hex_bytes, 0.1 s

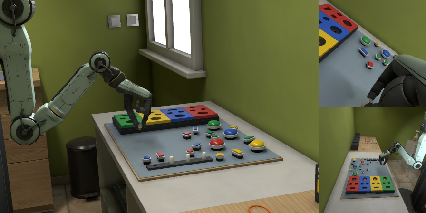R -95 469 1730, 2 100 -1, 98 -2 18, 0, tips 19 42 149, 21 70 150, 8 54 76, -13 52 67. Base. Camera 572, -1 24 97, 100 5 0

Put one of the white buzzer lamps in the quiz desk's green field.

9377FC802800800799FF1800800800800800800800800800800800800800800800
